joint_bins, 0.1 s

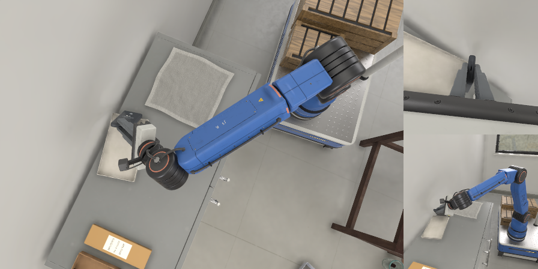R joints 40 23 77 -56 70 44, 768 -763 101, -31 -75 -58, -82 -11 57, 16. Camera 849 -472 980, -15 -4 -99, -32 95 1

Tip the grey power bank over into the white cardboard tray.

125 133 124 120 137 123 2
